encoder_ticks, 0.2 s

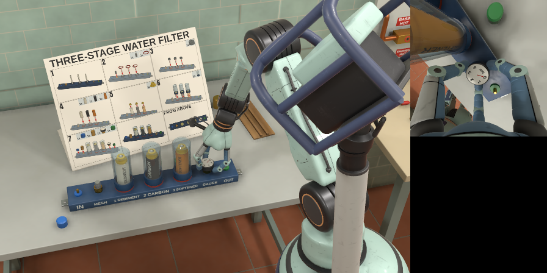R joints 45 33 114 44 32 43, 367 -281 60, 25 16 -96, -55 -79 -28, 38, tips 0 -27 147, 23 11 145, -24 14 147. Torso joints 290. Base. Camera -3 930 1266, 22 -72 -65, -95 -30 1
2556,2426,3343,2553,2409,2536,38,0,-27,147,23,11,145,-24,14,147,290,0,0,2048

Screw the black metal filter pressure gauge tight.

2555,2423,3346,2551,2408,2842,24,0,-19,144,12,10,143,-15,7,143,290,0,0,2048
